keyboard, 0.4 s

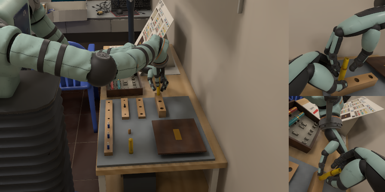R 54 565 1135, 0 100 0, 26 0 97, 19, tips 13 24 104, 20 55 106, 5 55 105. L 53 595 1141, 7 57 -82, -100 0 -9, 18, tips 13 -24 105, 20 -55 106, 5 -54 105. Base. Camera 661, 0 48 88, 100 0 0

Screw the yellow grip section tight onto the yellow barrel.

R> s1 e1 x11 thumb 0 5 0 index 0 -7 0 middle 0 -6 1 L> s1 x8 thumb 0 -5 0 index 0 2 0 middle 0 4 0
